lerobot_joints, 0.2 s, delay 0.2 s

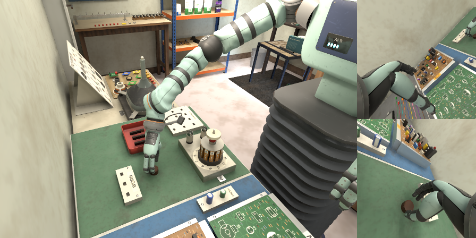R joints 52 33 -60 55 96 -44 -21, 579 -151 36, 0 0 -100, 65 76 0, 36, tips 13 15 104, 20 63 105, 5 63 105. L joints 54 83 -44 139 88 -95 100, 397 244 316, 0 0 -100, -100 0 0, 81, tips 13 10 103, 18 -89 104, 3 -90 105. Torso joints 329. Base. Camera 715 301 562, -36 -72 -59, -90 43 2
{"right_j1.pos": 52.5, "right_j2.pos": 32.5, "right_j3.pos": -59.8, "right_j4.pos": 54.5, "right_j5.pos": 95.8, "right_j6.pos": -44.0, "right_j7.pos": -20.9, "right_grip.pos": 44, "right_thumb_x.pos": 12.6, "right_thumb_y.pos": 15.0, "right_thumb_z.pos": 104.2, "right_index_x.pos": 20.1, "right_index_y.pos": 63.4, "right_index_z.pos": 105.0, "right_middle_x.pos": 5.3, "right_middle_y.pos": 63.3, "right_middle_z.pos": 105.1, "left_j1.pos": 53.9, "left_j2.pos": 83.0, "left_j3.pos": -43.6, "left_j4.pos": 139.4, "left_j5.pos": 87.7, "left_j6.pos": -94.6, "left_j7.pos": 100.3, "left_grip.pos": 100, "left_thumb_x.pos": 12.8, "left_thumb_y.pos": 10.3, "left_thumb_z.pos": 103.3, "left_index_x.pos": 17.8, "left_index_y.pos": -89.1, "left_index_z.pos": 104.3, "left_middle_x.pos": 3.4, "left_middle_y.pos": -89.6, "left_middle_z.pos": 105.2, "t1.pos": 329.5, "forward.pos": 0.0, "left.pos": 0.0, "turn_left.pos": 0.0}

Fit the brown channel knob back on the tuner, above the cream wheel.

{"right_j1.pos": 51.6, "right_j2.pos": 29.5, "right_j3.pos": -58.6, "right_j4.pos": 49.3, "right_j5.pos": 97.0, "right_j6.pos": -43.0, "right_j7.pos": -26.1, "right_grip.pos": 33, "right_thumb_x.pos": 12.6, "right_thumb_y.pos": 20.1, "right_thumb_z.pos": 104.2, "right_index_x.pos": 20.1, "right_index_y.pos": 59.2, "right_index_z.pos": 105.0, "right_middle_x.pos": 5.3, "right_middle_y.pos": 58.0, "right_middle_z.pos": 105.1, "left_j1.pos": 53.9, "left_j2.pos": 83.0, "left_j3.pos": -43.6, "left_j4.pos": 139.4, "left_j5.pos": 87.7, "left_j6.pos": -94.6, "left_j7.pos": 100.3, "left_grip.pos": 100, "left_thumb_x.pos": 12.8, "left_thumb_y.pos": 10.3, "left_thumb_z.pos": 103.3, "left_index_x.pos": 17.8, "left_index_y.pos": -89.1, "left_index_z.pos": 104.3, "left_middle_x.pos": 3.4, "left_middle_y.pos": -89.6, "left_middle_z.pos": 105.2, "t1.pos": 329.5, "forward.pos": 0.0, "left.pos": 0.0, "turn_left.pos": 0.0}
